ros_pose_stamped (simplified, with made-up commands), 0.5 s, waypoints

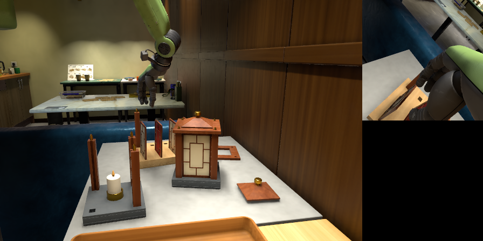R 325 -470 248, 0 3 -100, 35 94 3, 37, tips 15 21 124, 24 72 126, 6 73 125, -10 40 66. Base. Camera -346 -1051 402, 81 53 -25, 55 -84 0
pose: {position: {x: 0.3248, y: -0.4703, z: 0.2477}, orientation: {x: -0.178, y: -0.984, z: -0.014, w: 0.001}}
gripper: {position: 0.0367}
thumb: {thumb_x: 0.0150, thumb_y: 0.0208, thumb_z: 0.1245}
index: {index_x: 0.0237, index_y: 0.0724, index_z: 0.1255}
middle: {middle_x: 0.0063, middle_y: 0.0726, middle_z: 0.1254}
ring: {ring_x: -0.0099, ring_y: 0.0403, ring_z: 0.0660}
base: {forward: 0.0000, left: 0.0000, turn_left: 0.000}

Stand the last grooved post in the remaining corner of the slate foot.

pose: {position: {x: 0.3233, y: -0.4715, z: 0.2474}, orientation: {x: -0.179, y: -0.984, z: -0.013, w: 0.001}}
gripper: {position: 0.0369}
thumb: {thumb_x: 0.0150, thumb_y: 0.0214, thumb_z: 0.1244}
index: {index_x: 0.0238, index_y: 0.0726, index_z: 0.1249}
middle: {middle_x: 0.0063, middle_y: 0.0727, middle_z: 0.1254}
ring: {ring_x: -0.0099, ring_y: 0.0403, ring_z: 0.0661}
base: {forward: -0.0001, left: 0.0000, turn_left: 0.113}
